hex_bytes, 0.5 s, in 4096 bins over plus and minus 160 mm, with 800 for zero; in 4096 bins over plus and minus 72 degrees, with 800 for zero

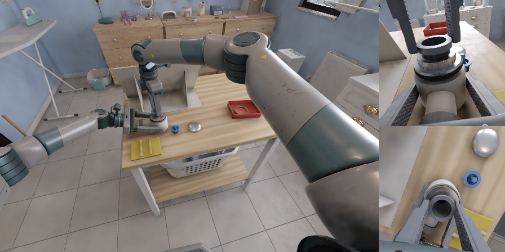R -151 477 562, 0 100 0, 49 0 -87, 48. L -150 565 562, 91 33 23, 25 0 -97, 83. Camera 594, 0 72 69, 100 0 0

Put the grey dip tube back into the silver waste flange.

7FE7FD835800800800B358008007FF8008008006D0
